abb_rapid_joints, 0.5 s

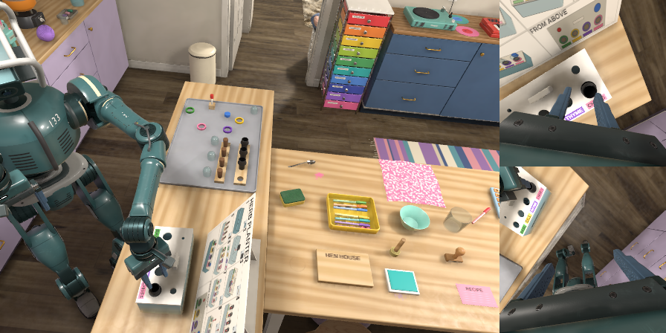R joints 140 39 -109 102 -50 97 -121, 383 -165 378, 0 0 -100, 0 -100 0, 110. L joints 94 4 -101 54 -87 76 46, 611 16 133, 19 -2 -98, -7 -100 1, 42. Torso joints 413. Base. Camera 1055 -180 1084, -42 55 -72, 74 66 7
T_ROB_R: MoveAbsJ [140.0,39.3,-108.7,102.2,-50.3,97.0,-121.0], vmax, fine, tool0;
T_ROB_R: g_MoveTo 110.0;
T_ROB_L: MoveAbsJ [94.3,4.1,-101.4,53.9,-87.4,75.6,46.4], vmax, fine, tool0;
T_ROB_L: g_MoveTo 42.3;
Set_torso [412.5];
Set_base [0.0,0.0,0.0];

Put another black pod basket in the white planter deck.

T_ROB_R: MoveAbsJ [140.0,39.3,-108.8,102.3,-50.4,96.9,-121.0], vmax, fine, tool0;
T_ROB_L: MoveAbsJ [98.7,24.2,-104.6,76.2,-86.9,76.5,58.5], vmax, fine, tool0;
Set_base [-0.2,0.0,0.0];
